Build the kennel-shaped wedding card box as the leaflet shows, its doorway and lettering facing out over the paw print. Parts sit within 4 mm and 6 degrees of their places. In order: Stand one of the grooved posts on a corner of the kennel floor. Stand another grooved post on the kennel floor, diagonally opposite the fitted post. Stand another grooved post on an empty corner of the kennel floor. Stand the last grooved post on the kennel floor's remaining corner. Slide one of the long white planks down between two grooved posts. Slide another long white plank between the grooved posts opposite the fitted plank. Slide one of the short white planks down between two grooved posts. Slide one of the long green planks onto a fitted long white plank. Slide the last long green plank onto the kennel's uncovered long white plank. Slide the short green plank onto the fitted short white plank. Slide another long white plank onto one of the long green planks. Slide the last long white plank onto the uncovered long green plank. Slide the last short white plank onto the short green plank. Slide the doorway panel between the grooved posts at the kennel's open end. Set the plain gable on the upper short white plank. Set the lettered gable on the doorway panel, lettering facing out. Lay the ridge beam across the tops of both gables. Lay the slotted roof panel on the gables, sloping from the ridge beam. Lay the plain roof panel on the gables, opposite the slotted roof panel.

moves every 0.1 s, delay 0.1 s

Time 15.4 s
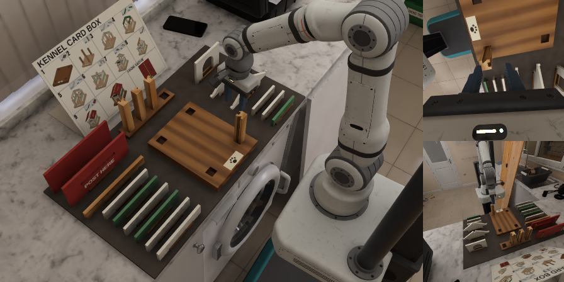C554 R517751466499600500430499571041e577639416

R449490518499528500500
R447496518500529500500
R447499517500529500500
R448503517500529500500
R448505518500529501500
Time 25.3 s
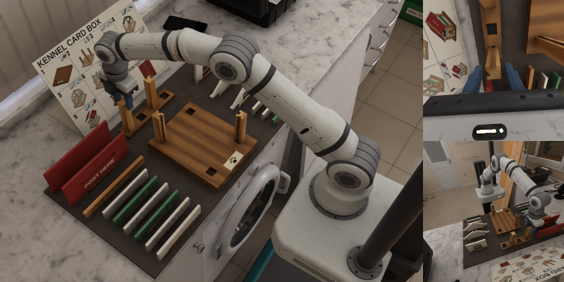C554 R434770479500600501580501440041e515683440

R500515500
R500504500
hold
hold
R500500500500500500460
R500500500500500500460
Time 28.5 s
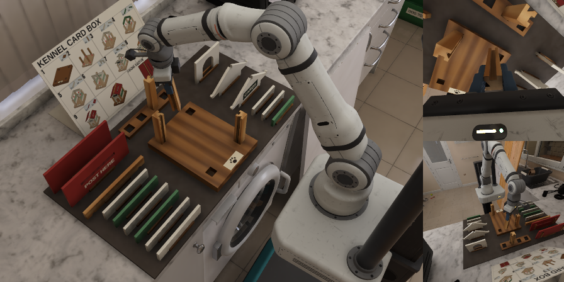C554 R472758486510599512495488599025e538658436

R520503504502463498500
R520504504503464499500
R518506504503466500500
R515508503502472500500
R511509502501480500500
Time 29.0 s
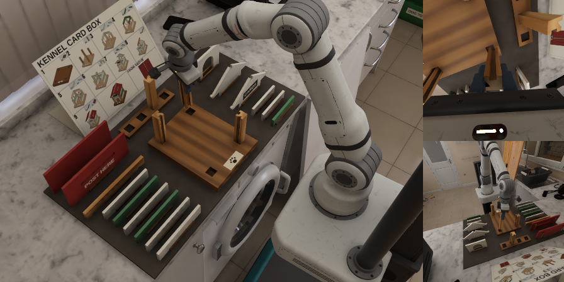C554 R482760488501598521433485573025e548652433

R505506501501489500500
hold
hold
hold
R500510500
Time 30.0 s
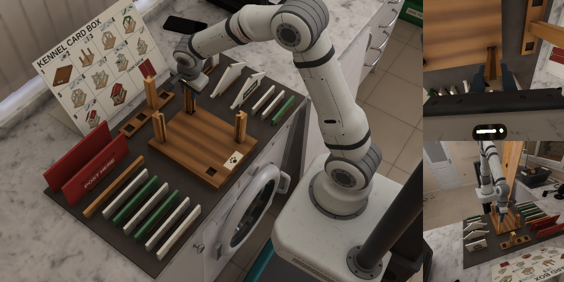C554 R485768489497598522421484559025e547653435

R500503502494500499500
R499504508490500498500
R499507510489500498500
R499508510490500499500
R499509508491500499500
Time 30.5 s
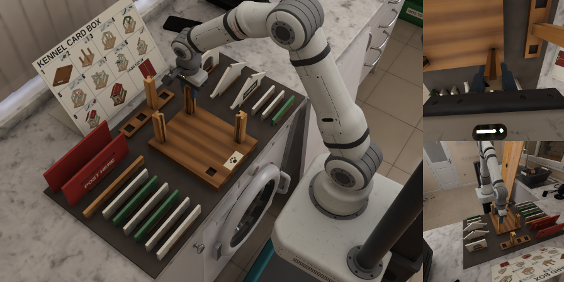C554 R485770491499600510420493560025e545656440

R500508507494500499500
R500505504497500500500
hold
R500501500
hold
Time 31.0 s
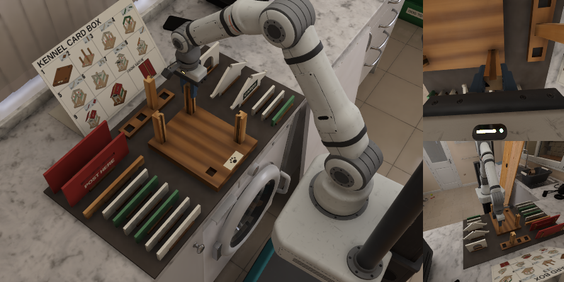C554 R484773494499600500420500561025e543660445

R500501500500500500516
hold
hold
hold
hold
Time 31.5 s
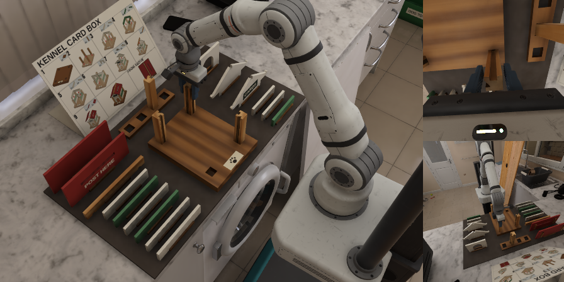C554 R484774494500600500420500561041e543660445

hold
R500498500
R500488500
R500476500
R498466501
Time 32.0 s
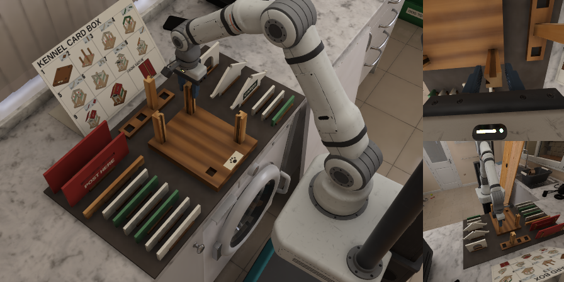C554 R484770494500600500420500561041e543659445

R492462502
R477472506
R463485510
R455497513
R454502513
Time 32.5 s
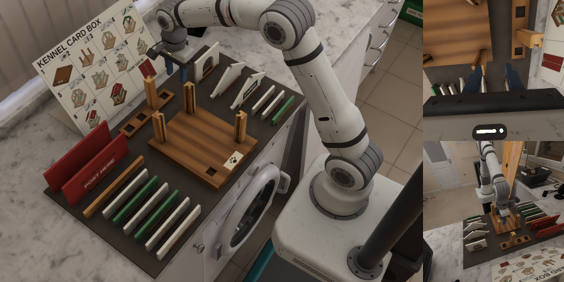C554 R473756497500600500421500561041e542659443

R457507512501499500500
R461511510
R472514507
R484514504
R494508502
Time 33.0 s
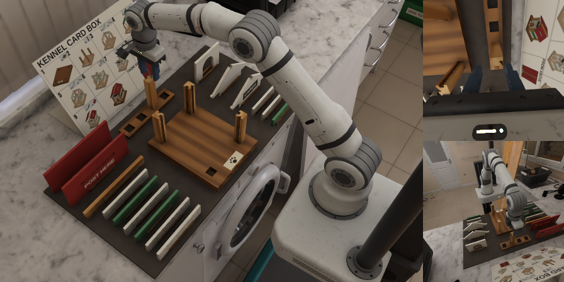C554 R453762502500600500420500560041e527675450

hold
R500500500
hold
R500502500
R500513500
R500525500
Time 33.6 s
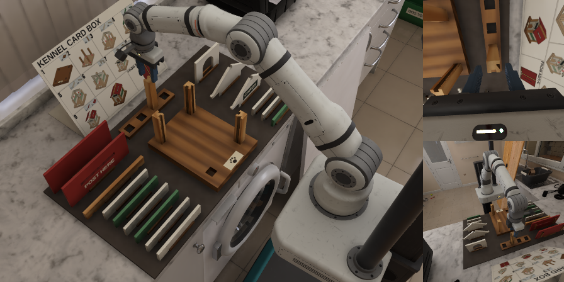C554 R452764503500600501420499560041e525678451

R500530500
R500527500
R501516499
hold
R500499500
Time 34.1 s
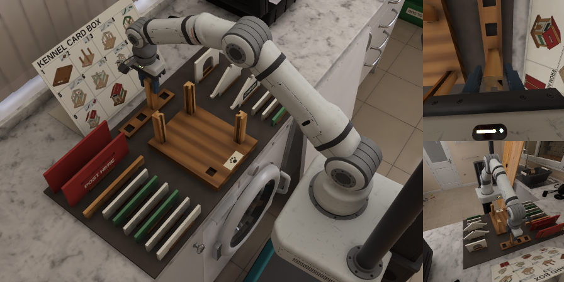C554 R452776502500600501420500560041e523682452

hold
R500500500500500500460
R500500500500500500460
R500499500500500500460
hold
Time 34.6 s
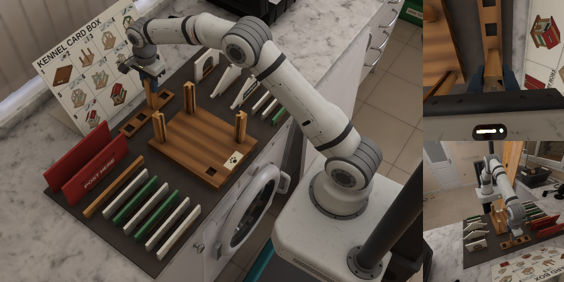C554 R452776503500600501420499560027e523682452

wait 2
R501498500
R501487500
R502475498
R507470490499500500500
R514473481498500500500
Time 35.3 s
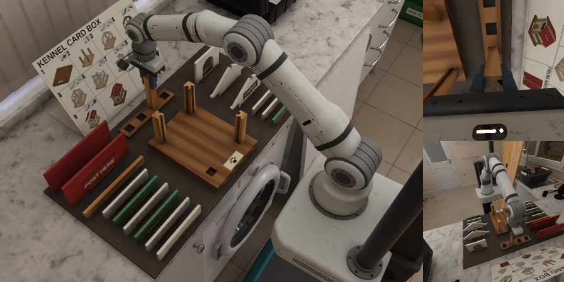C554 R452771502500600501420499560025e524680451

R523482471497500499500
R530491462496500499500
R532496458496500499500
R533497457495500499500
R533498457495500499500
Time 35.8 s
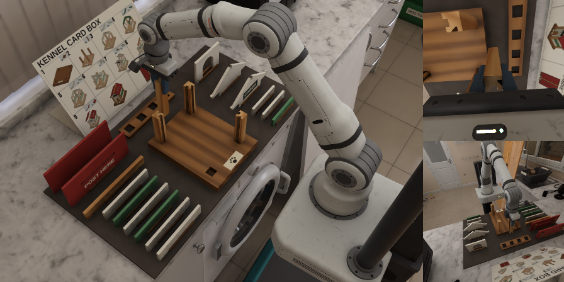C554 R465763486500600495420503560025e535663442

R533498457495500499500
R533497457495500499500
R532498457495500499500
R532499458495500499500
R532499458495500499500
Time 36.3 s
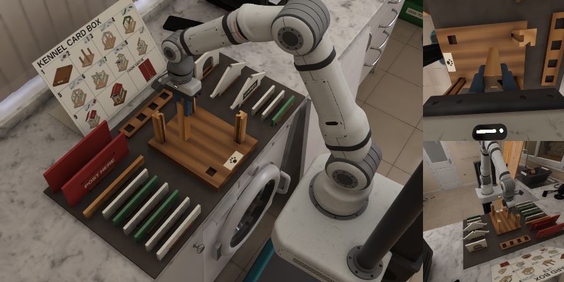C554 R483762463501599487420509560025e548651430

R532499458496500499500
R531500460496500499500
R524502469496500499500
R516504479497500499500
R508503489
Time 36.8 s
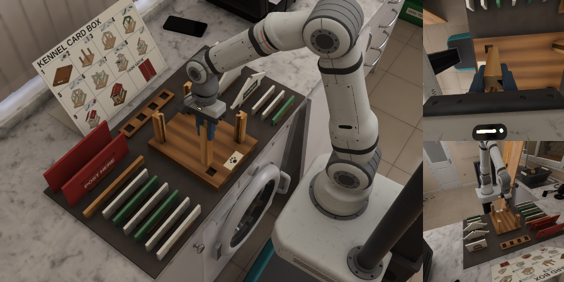C554 R499762442502598480420514559025e561644421

R503501496
hold
hold
R500510501
R500519500
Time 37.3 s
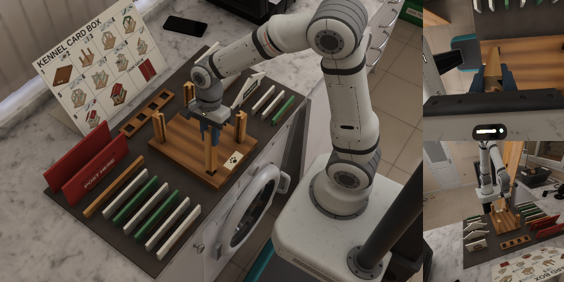C554 R501763439503598479421515559025e562643420

R499515500
R500506501
R500501502
R500501503502500500500
R500503498506500501500
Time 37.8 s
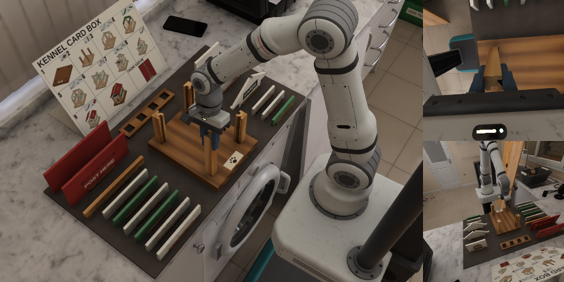C554 R501769439503598479420515559025e558645422

R501504492510500501500
R501505490512500502500
R501507490510500502500
R501509492508500501500
R501509494506500501500
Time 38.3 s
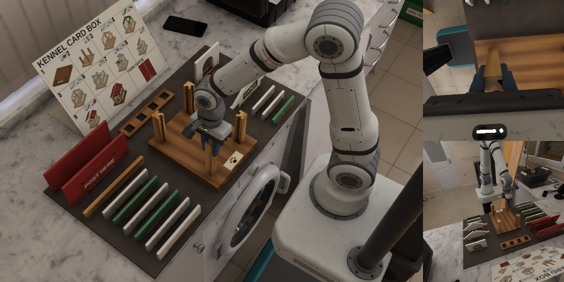C554 R502771435501600495420504560025e560643416

R500506496
hold
hold
R500501500500500500513
hold
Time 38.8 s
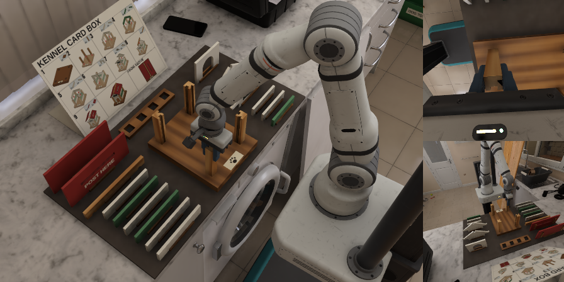C554 R502773434500600500420500560025e559643415

hold
hold
R501497500
R500485500
R499471499
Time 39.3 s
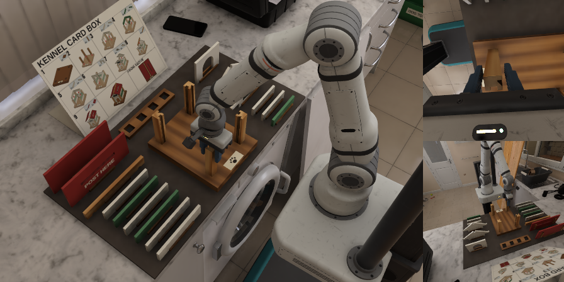C554 R502773434500600501420500560038e559643415

R497462491
R493464480
R486486468
R481510459
R480526457
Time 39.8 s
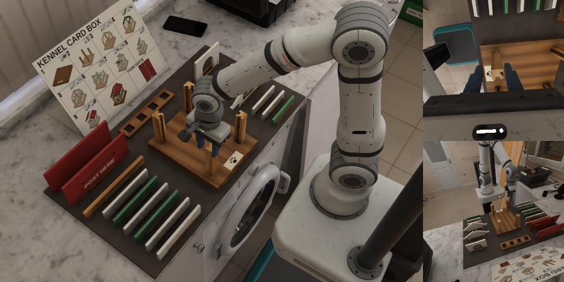C554 R498758426500600501420499560038e569640410

R482532458
R483536460
R483538461
R484539463
R485537466
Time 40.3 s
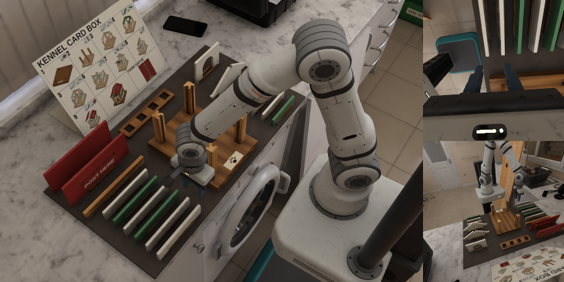C554 R488775403500600501420500560038e550646404

R488531473
R492523480
R496512490
R499504497
hold
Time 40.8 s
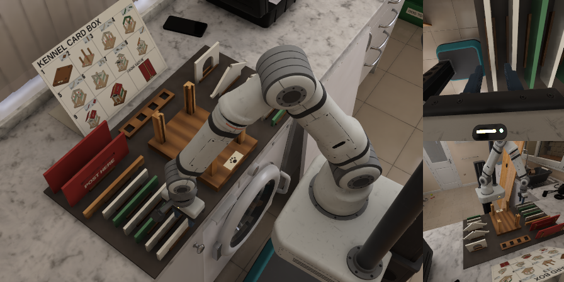C554 R483790390500600501420500560038e536654397

hold
R500508500500500500485
R501516500
R500518500
R500515500
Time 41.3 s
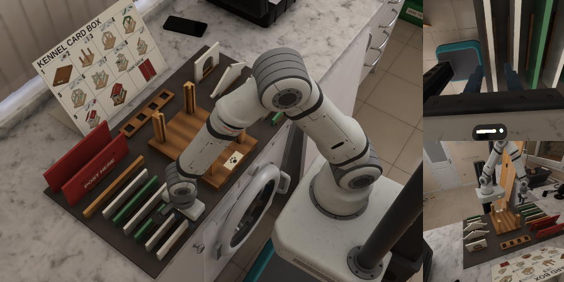C554 R483793390500600501420500560038e534656397

R500508500499500501500
R501503500
hold
hold
hold
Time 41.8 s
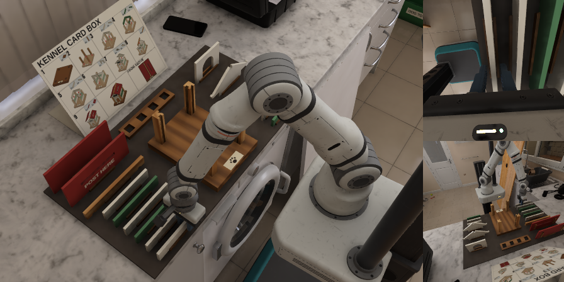C554 R483798390499600500420500560023e531658396

hold
R500500500500500500476
hold
hold
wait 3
R500492501
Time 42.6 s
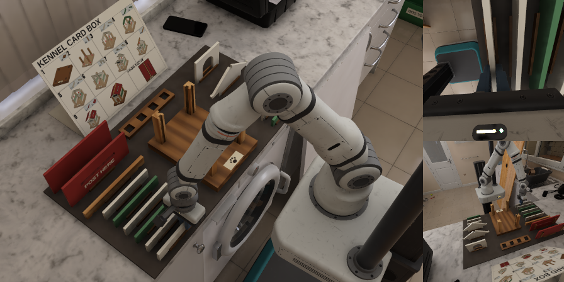C554 R483798390499600500420500560008e531658396

R500479501
R501466502500502499500
R502455506499505499500
R503450512498510498500
R504450519497515497500
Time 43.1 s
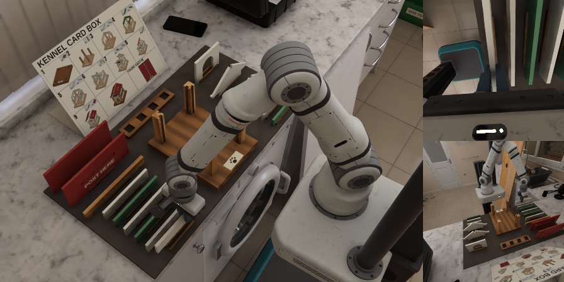C554 R483784391500600499422500563008e541651399

R504454525496520496500
R504459531495525495500
R504464536493529495500
R504469539492532496500
R505476541492534497500
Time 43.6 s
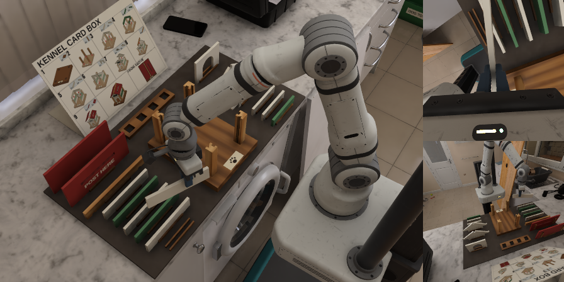C554 R486760406505599489455512588008e556644407

R504481541492534498500
R503486541491534499500
R502490542491534501500
R503494542491534502500
R503498541492533503500
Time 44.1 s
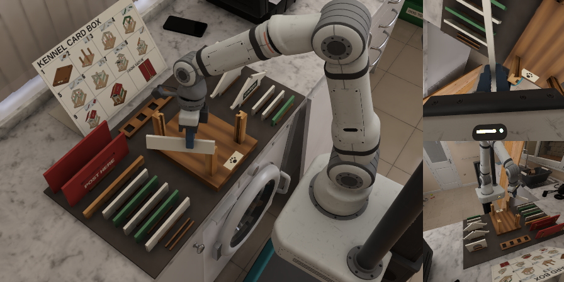C554 R488750429494596472517529594008e563642416

R501503536494528503500
R500508527496521502500
R500509516497513502500
R501505506499505501500
R501501501
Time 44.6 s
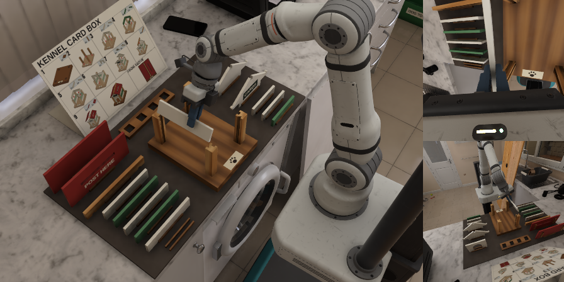C554 R488752446475591468555541573008e565643422

hold
hold
R500509500
R499517499
R499513500
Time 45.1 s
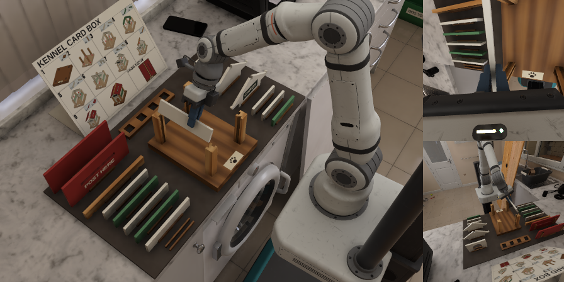C554 R489754446475591468555540573008e564643423

R500505501
R502502501502500499500
R502502501503500497500
R500502500508500494500
R499502498512500491500
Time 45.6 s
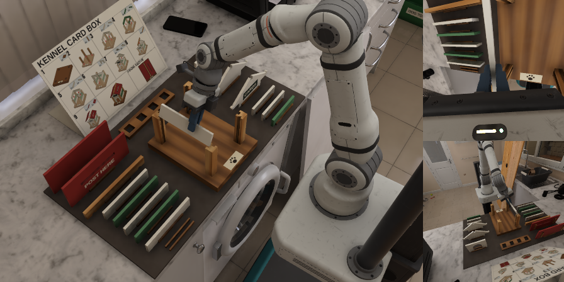C554 R489758446477593470556538574008e562644424

R498502496514500489500
R498503497515500489500
R498506498514500490500
R498511498512500492500
R498525499507500495500
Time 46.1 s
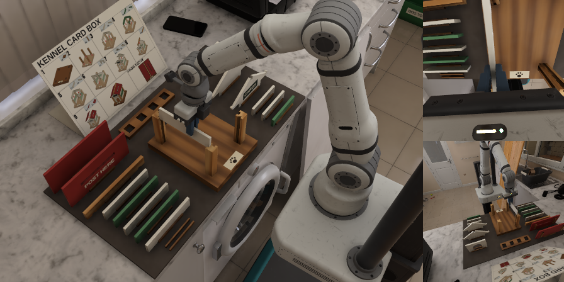C554 R488760445495600495560507580008e558644419

R499540500
R500548500
R501548500
R500542499
R500533500
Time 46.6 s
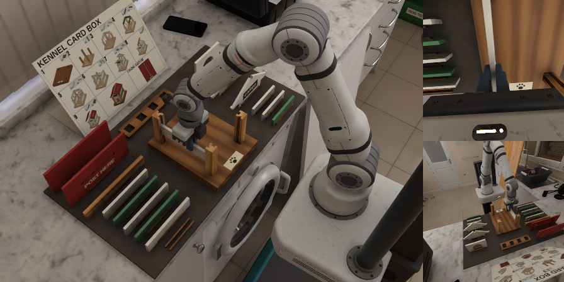C554 R487781445500600501560500580008e544651423

R501519500
hold
hold
hold
R499500500500500500516
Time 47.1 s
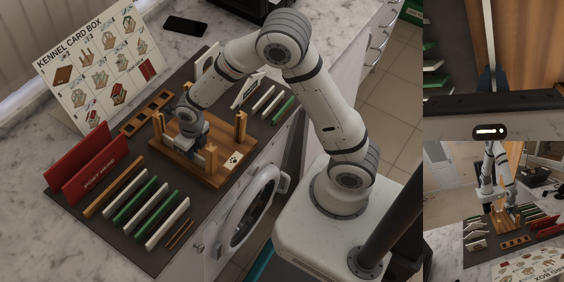C554 R487790445499600501560500580008e538655425

hold
R500500500
hold
hold
hold
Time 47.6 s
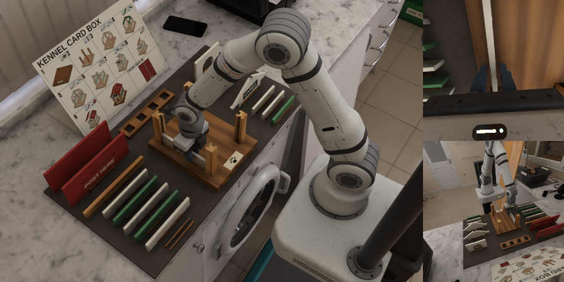C554 R487790445500600501560500580024e538655425

R500497500
R500487499
R500475497500497500500
R498468487500488500500
R494467477500479500500
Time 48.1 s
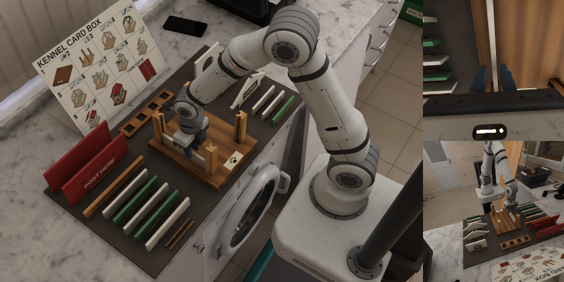C554 R487783444499600501557500582024e542652423

R492477469500472500500
R491489465500468500500
R491498464500466499500
R490503465500466499500
R490507465499466500500
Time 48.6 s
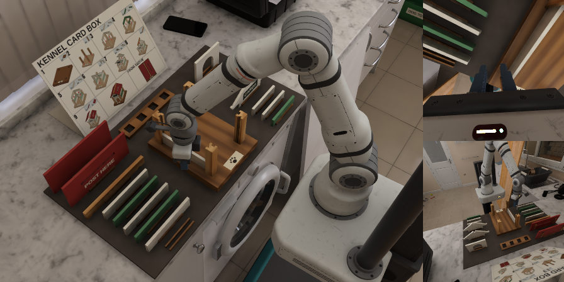C554 R482775426500600501503499600024e547648414

R491509464499466500500
R491512464500467500500
R490515464500467500500
R491518465500467500500
R492520468499469500500
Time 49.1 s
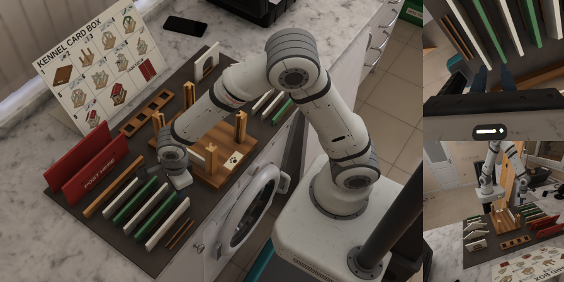C554 R477781406500600501443499582024e540652406

R494520475499477500500
R496518484500485500500
R498511492500493501500
hold
hold
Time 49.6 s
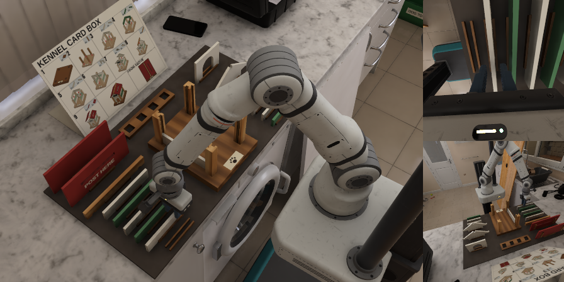C554 R475790396500600501420499560024e532657400

hold
R500508500
R501515500
R501517501
R500514501
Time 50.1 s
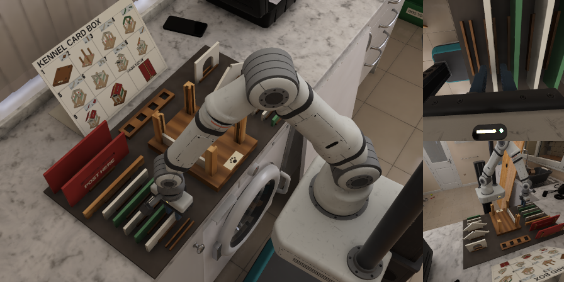C554 R475794396500600500420500561024e530659400

R500509500
hold
hold
hold
R501499500500500500476
hold
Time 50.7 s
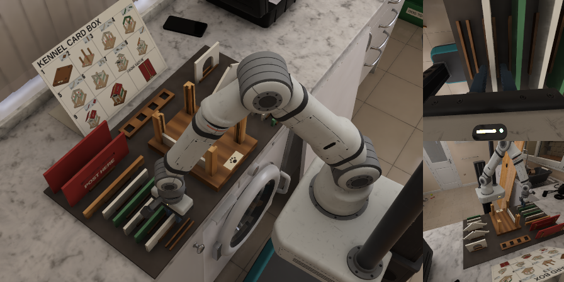C554 R475797396500600500420499561024e527661400

R500500500
hold
hold
hold
R500493500
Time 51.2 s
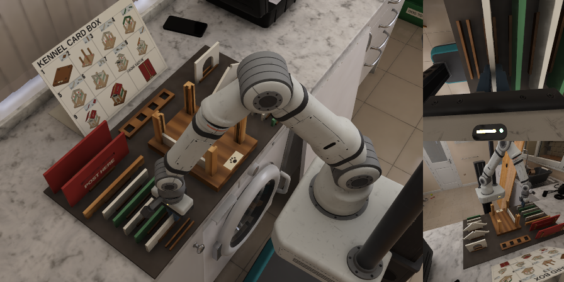C554 R475797396500600500420499561008e527661400

R500481501
R501468502500501500500
R502458504500503500500
R503452509501505501500
R505451514502508502500
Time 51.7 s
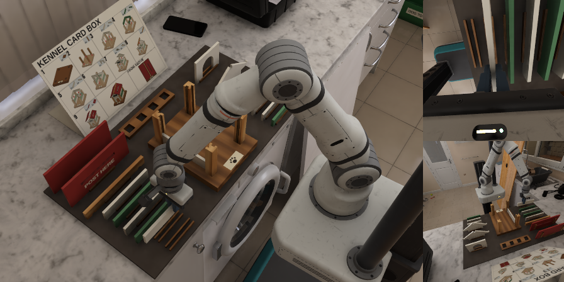C554 R475782398499600501422499563008e536654401

R509454520502512502500
R511458526503515502500
R512462531504518502500
R514467536505521503500
R517472541506524503500
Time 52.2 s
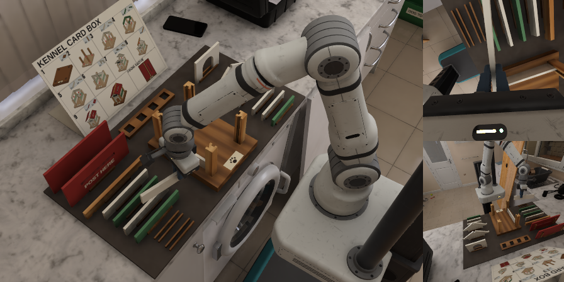C554 R481758411495600507443492581008e556644405

R519477544506525503500
R519483546507527502500
R520488548508528501500
R521492549508528500500
R522495549508528500500
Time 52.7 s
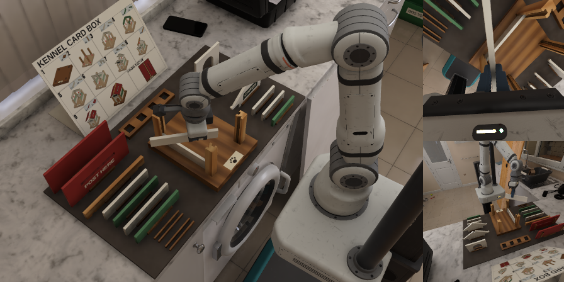C554 R491748436497598521489479597008e569640408

R523498549508529499500
R523501549508529499500
R523504548508528498500
R522507546508527497500
R519509539507523496500
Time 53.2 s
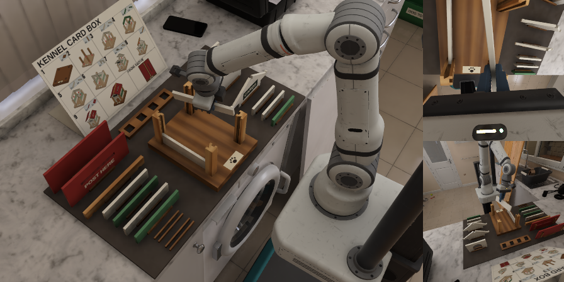C554 R504748463513594532538466586008e568640414

R514510529505517497500
R509508518503511498500
hold
R501501501
hold
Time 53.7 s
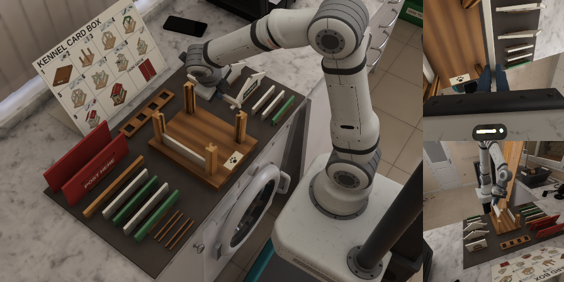C554 R509752474524591533555459573008e562643420

hold
R499510500
R499518500
R499514500
R500506499
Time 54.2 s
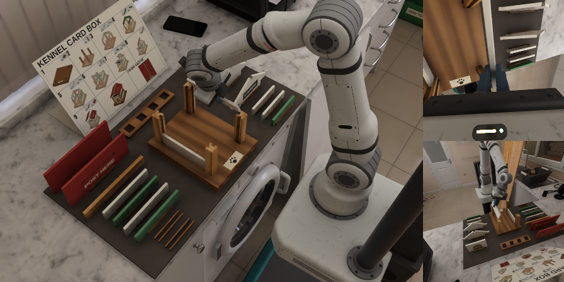C554 R509757474524591533555459573008e560644421

R500502498499500502500
R499501498497500503500
R500501500492500506500
R501502502487500509500
R502502503485500511500
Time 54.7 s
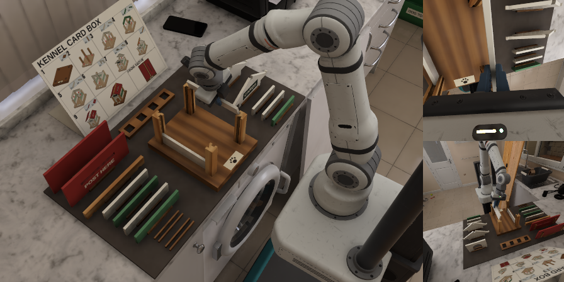C554 R509758473518595525557469576008e561644422

R502503503486500511500
R502506503487500510500
R502511503489500509500
R501525502493500506500
R501540501
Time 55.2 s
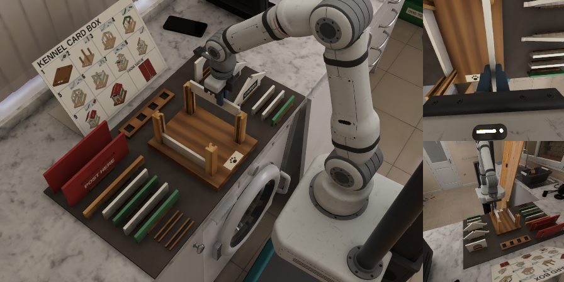C554 R510762475500600502560499580008e565644427

R500548500
R500548500
R501542499
R500534499
R500519500
